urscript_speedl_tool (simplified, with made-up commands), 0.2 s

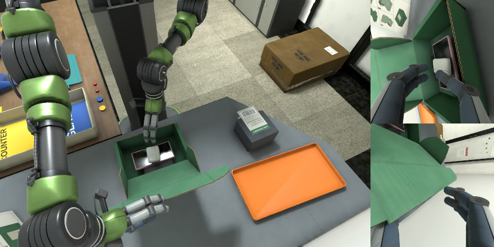R -71 583 133, 75 53 39, 47 -85 25, 47, tips 0 -33 146, 12 31 146, -12 31 146. L -121 723 414, -9 60 -80, 7 80 59, 14, tips 0 15 145, 12 -16 147, -12 -15 146. Base. Camera 821, 0 84 55, 100 0 0

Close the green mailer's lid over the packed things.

right: speedl(in_tool([0.048, 0.159, 0.134, 0.01, 0.15, -0.10]), a=5)
right: rq_move(160)
right: set_thumb([0.000, 0.000, 0.000])
right: set_index([0.000, 0.000, 0.000])
right: set_middle([0.000, 0.000, 0.000])
left: speedl(in_tool([-0.001, 0.001, -0.001, 0.00, 0.00, 0.00]), a=5)
left: rq_move(197)
left: set_thumb([0.000, 0.000, 0.000])
left: set_index([0.000, 0.000, 0.000])
left: set_middle([0.000, 0.000, 0.000])
set_base([0.000, 0.000, 0.00])
